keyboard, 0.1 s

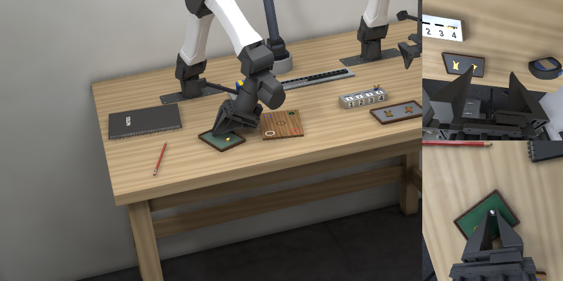R -96 895 1700, -50 87 -6, -14 -2 99, 15. L 484 806 1807, -2 100 -3, 99 2 16, 75. Camera 915, -6 48 88, 99 12 0

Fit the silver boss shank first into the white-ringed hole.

R> d1 r4 s1 k1 x3
